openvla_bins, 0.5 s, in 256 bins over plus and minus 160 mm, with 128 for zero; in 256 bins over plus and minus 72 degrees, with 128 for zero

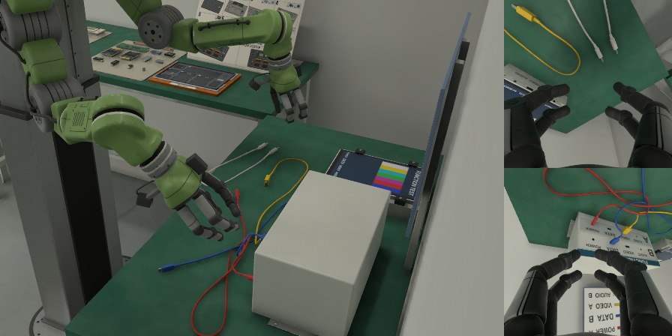R -46 95 925, 64 66 39, 3 -54 84, 19, tips 18 -18 146, 18 17 146, -18 18 147, -18 -18 146. L 103 -144 1422, 21 76 61, -32 -54 78, 62, tips 18 45 146, 18 -33 134, -18 -34 135, -18 34 135. Base. Camera 769, 3 -84 -54

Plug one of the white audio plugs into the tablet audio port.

128 128 128 128 128 128 40 128 128 128 128 128 128 128 128 128 128 128 128 94 176 157 119 74 116 64 128 116 117 128 136 128 128 137 128 128 119 128 128 128 128
